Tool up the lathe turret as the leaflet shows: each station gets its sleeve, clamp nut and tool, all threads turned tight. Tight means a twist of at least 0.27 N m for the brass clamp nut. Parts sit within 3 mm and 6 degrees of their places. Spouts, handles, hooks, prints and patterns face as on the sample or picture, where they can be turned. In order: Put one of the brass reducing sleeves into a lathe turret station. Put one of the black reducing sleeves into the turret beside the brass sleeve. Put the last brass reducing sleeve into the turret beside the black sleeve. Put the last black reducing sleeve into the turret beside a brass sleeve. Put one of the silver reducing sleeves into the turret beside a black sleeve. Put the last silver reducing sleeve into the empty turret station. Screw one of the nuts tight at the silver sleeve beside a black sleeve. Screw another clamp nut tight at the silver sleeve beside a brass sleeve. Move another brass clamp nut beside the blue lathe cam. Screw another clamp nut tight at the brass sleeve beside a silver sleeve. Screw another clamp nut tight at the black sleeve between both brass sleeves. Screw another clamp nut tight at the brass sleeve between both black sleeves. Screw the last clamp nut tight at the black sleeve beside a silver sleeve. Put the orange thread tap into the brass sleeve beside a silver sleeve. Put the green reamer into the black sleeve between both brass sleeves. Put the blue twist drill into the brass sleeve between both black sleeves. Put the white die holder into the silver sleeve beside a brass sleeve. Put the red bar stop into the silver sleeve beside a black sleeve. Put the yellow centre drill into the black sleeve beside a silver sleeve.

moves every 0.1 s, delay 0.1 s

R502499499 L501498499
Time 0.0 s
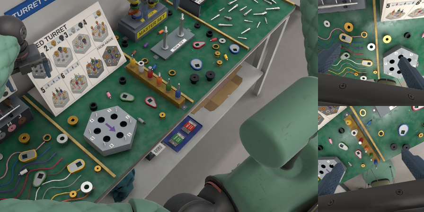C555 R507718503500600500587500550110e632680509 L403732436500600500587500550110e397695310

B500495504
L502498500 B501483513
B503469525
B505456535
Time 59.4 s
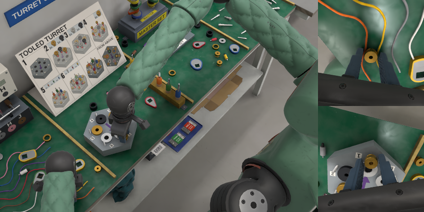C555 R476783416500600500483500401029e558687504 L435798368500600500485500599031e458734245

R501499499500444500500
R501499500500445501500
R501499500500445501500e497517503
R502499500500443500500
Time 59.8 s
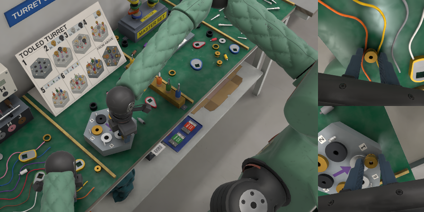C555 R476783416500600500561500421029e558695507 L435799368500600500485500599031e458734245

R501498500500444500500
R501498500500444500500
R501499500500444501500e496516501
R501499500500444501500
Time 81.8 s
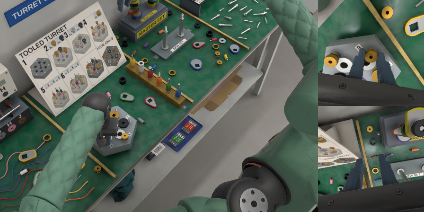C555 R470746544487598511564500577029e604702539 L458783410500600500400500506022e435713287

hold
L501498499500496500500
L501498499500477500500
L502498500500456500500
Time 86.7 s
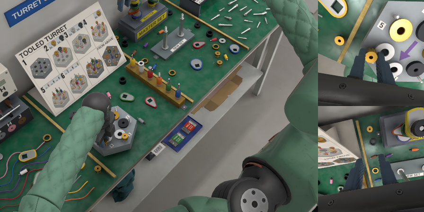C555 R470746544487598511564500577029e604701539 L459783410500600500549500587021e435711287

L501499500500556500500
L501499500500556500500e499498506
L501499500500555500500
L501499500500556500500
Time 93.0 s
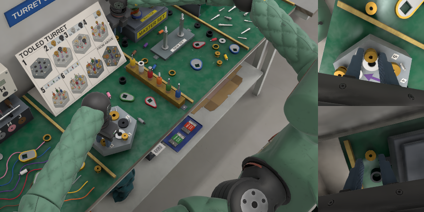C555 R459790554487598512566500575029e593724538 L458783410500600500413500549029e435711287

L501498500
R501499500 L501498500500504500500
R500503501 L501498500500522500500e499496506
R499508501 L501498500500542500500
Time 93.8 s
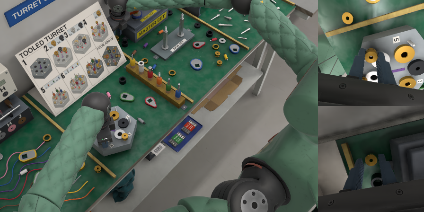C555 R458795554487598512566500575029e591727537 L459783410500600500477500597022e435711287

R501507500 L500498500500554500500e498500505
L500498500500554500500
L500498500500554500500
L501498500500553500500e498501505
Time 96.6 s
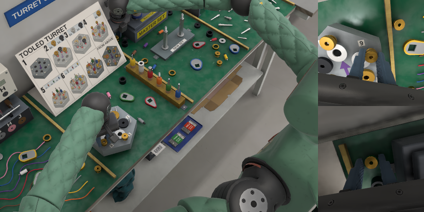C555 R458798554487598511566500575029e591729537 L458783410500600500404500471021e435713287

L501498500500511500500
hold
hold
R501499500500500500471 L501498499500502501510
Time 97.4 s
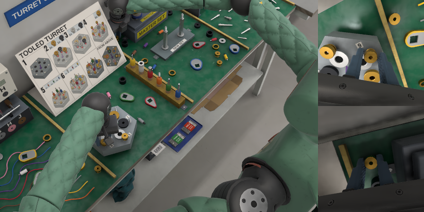C555 R458798554487598512566500575022e591728537 L458783410500600500402500480029e435713287

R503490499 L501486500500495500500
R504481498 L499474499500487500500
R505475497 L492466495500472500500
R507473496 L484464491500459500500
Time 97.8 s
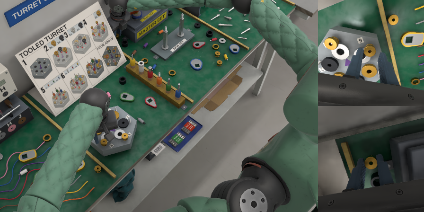C555 R459792554487598512566500575023e593725538 L456774409500600500409500458029e436712285

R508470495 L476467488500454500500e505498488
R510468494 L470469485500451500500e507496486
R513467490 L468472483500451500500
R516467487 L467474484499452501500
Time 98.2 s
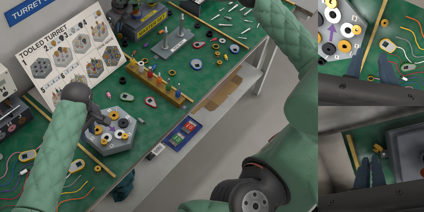C555 R462781551487598512566500575000e595720539 L446763404501600500450501413029e438711279

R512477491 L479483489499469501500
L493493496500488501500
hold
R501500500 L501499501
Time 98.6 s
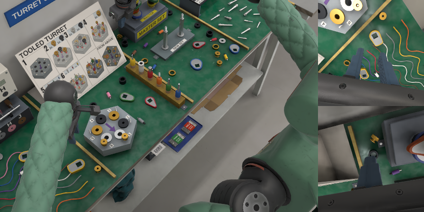C555 R465774548487598512566500575000e600716540 L438757400500600500486500401029e440712274

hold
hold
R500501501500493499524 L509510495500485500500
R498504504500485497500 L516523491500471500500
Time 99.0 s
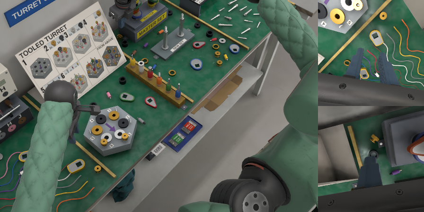C555 R465774549487599511563500578000e600716540 L440759400500600500494500400029e441713273

R497506505500483496500 L520535489500466500500
R497505505501483496500 L523542488500465500500
R498505505501482496500 L525545487500465500500e503511492
R499505505501482496500 L523544487500465500500
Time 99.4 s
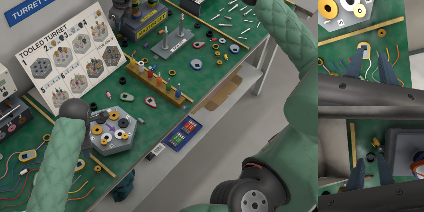C555 R464777550490599509544496590024e597718539 L447774395500600500538500408029e442718270

R498505505502483496500 L517537491500465500500
R497505505502484497500 L511531494500467500500
R498510504501490498500 L505517497500480500500
R499515505501497499500
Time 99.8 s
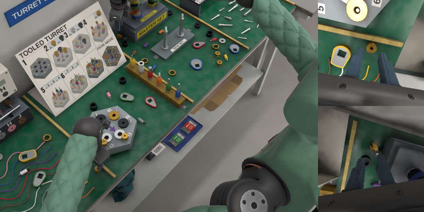C555 R462781553494599509520492598024e592720537 L453791392500600500578500437029e443723267

R499517504
R499516503501500500500
R499516503
R499515503501500499500
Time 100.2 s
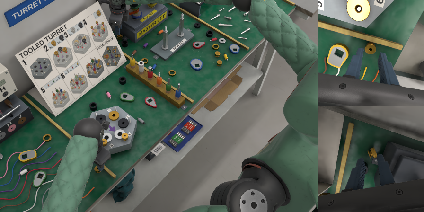C555 R461788554494599510519491598024e591723537 L453790392500600500578500438029e443723266

R500510502
hold
R502498500
hold
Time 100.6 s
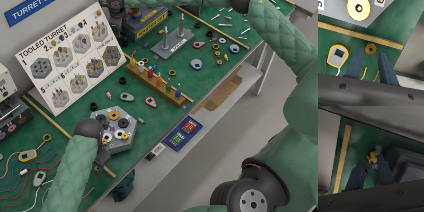C555 R461792555495599511519490598024e590725536 L453791392500600500578500438029e443723266

hold
hold
R501503500 L500503500500498500500
R501507501 L499508499500495500500
R501510502 L500510499500494500500
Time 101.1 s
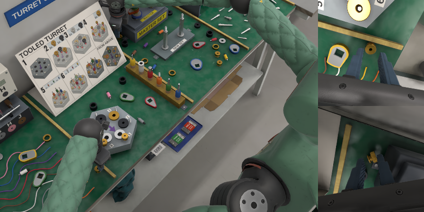C555 R461793555495599511519490598024e590726536 L453792392500600500580500440029e443723266

R500509502501499501500 L500511499500494500500
R501509501 L501511499
R501508501500499500500 L501510499
R501505501 L501506500
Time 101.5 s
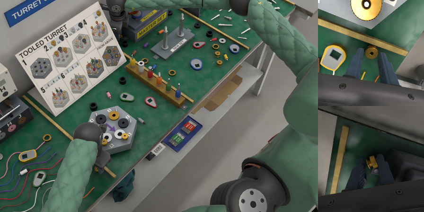C555 R461797556495599512518490598024e590728536 L453797391500600500584500445029e443724267

hold
hold
hold
hold
R501498499500500500476 L501498499500500500471
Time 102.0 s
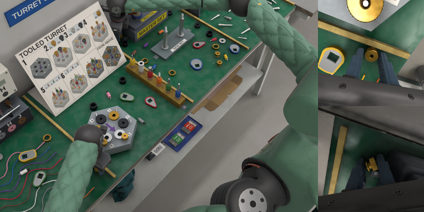C555 R461799556495599511518490598024e589729536 L453798391500600500583500445029e443725267

hold
hold
L502499500
hold
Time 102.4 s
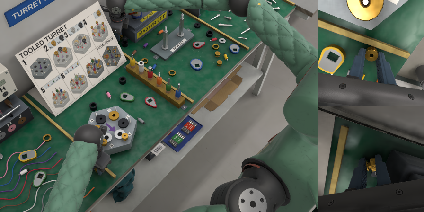C555 R460799556495599511518490598017e589729536 L453798391500600500583500445022e443725267

hold
R502497500 L501497500500499500500
R502490499 L501488500500494500500e498495504
R502481498 L501478501500486500500e498492504
R504474497 L501475502500473500500e497493506
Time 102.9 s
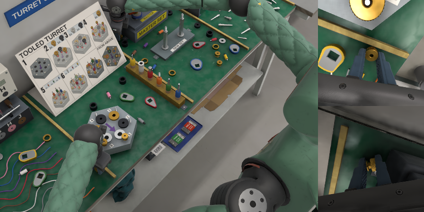C555 R461798556495599511518490598017e589728536 L453797391500600500586500448022e443724266

R505472496 L500475504500461500500e496494508
R506469495 L499475507500455500500e495491511
R508468492 L498474510500453500500e494489513
R514469489 L498475512500454500500
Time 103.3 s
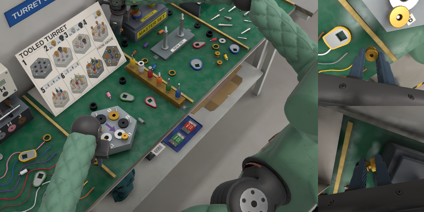C555 R462786554495599511518490598017e592722537 L452787393500600500600500498022e443721268

R520469484e513483504 L498476514500453500500
R527473479e520486507 L497480517500454500500
R532477475e522489508 L496483521500453500500
R538487471499499499500 L495489524500453500500
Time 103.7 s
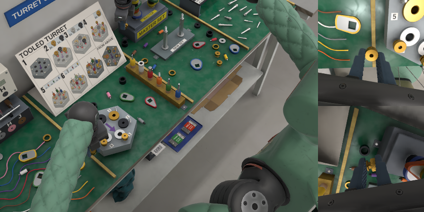C555 R470774548495599512518489598017e600714540 L451777399500600500578500562022e440716273

R542496469498497499500 L495494525500454501500
R544501468497497499500 L494496525500454501500
R546502467497498498500 L495497525500454500500e490487530
R546503466497497498500 L495497524501453500500e492486530
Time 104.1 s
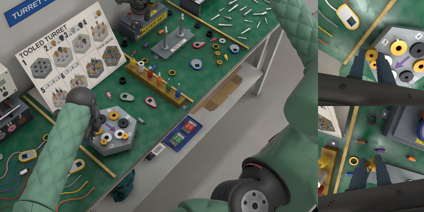C555 R487771535495599510515491598017e616712545 L448774410500600499520501598022e436711284

R546503466497497499500 L495497523501453501500e492490529
R547506466497497499500 L496500520500453500500e493492527
R548508468497497498500 L497503517500453500500e494493524
R547513470497498498500 L498507511500454501500e495498517
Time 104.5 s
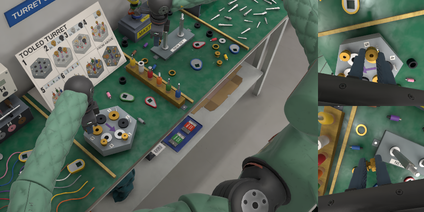C555 R506773520496600507511494599017e631713548 L445774420501600500452501588022e433706295

R546515472497498498500 L499507506500457501500e496501512
R547518472497497498500 L501505502501473500500e498500508
R547518473498497498500 L502500500501491500500
R545518474498497499500
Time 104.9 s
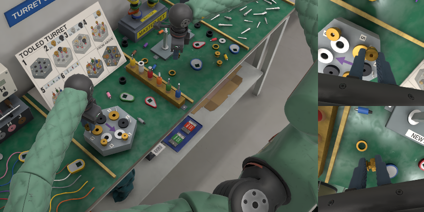C555 R528781507498600503506497600017e649717550 L445778423500600500412500547022e432705298

R540518476497498499500e525511501 L501498500
R532522480 L501499500499500500500
R522525485499499499500
R513524491
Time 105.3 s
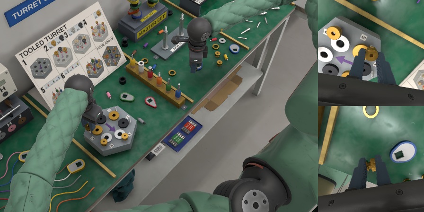C555 R543789497499600500504500600017e658722550 L445778423500600500411500546022e432705298

R508519494
R505510497 L501498500
hold
hold
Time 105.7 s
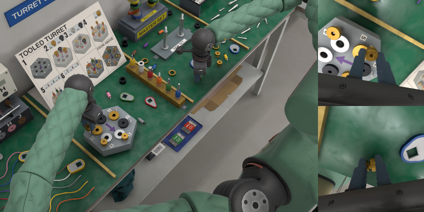C555 R546797495500600500503500600017e658725550 L445778423500600500411500546022e432705298

hold
R501501500 L501501500500499500500
R501504500 L501503500500498500500
R501505500 L501504500500497500500
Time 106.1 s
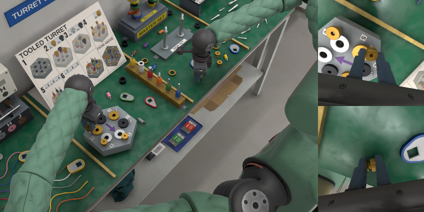C555 R546797495500600500503500600017e658725550 L445779423500600500411501545022e432705299

R501503500 L502504500
R501501499 L502504500500498501500
L501504500500497501500
R501499500 L501504500
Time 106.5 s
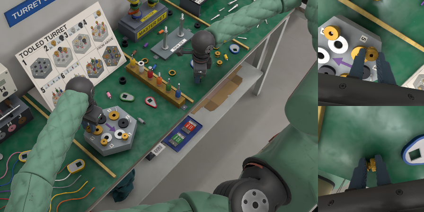C555 R546799495500600500503500600017e658726550 L445781423500600500409500542022e432706299

L501503500500498500500
hold
hold
R501499500500500500521
